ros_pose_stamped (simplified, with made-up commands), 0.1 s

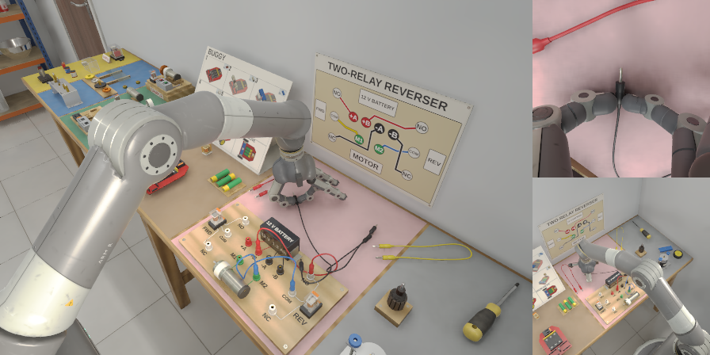R 751 46 855, 9 -6 -99, 82 -57 10, 4, tips 0 -17 158, 30 123 158, 0 10 160, -30 124 157. Base. Camera 212 -388 1553, 52 54 -66, 70 -72 -3
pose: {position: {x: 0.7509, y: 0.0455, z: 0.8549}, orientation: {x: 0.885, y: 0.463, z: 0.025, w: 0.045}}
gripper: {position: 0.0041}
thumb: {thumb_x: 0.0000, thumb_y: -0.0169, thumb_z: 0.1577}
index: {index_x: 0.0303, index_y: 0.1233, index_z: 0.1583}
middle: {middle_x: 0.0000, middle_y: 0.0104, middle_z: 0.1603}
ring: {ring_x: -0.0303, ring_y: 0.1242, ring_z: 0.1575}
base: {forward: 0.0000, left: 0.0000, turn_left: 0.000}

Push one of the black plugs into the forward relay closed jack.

pose: {position: {x: 0.7516, y: 0.0443, z: 0.8523}, orientation: {x: 0.885, y: 0.463, z: 0.025, w: 0.046}}
gripper: {position: 0.0014}
thumb: {thumb_x: 0.0000, thumb_y: -0.0159, thumb_z: 0.1567}
index: {index_x: 0.0303, index_y: 0.1233, index_z: 0.1573}
middle: {middle_x: 0.0000, middle_y: 0.0074, middle_z: 0.1583}
ring: {ring_x: -0.0303, ring_y: 0.1232, ring_z: 0.1585}
base: {forward: 0.0001, left: 0.0000, turn_left: 0.000}
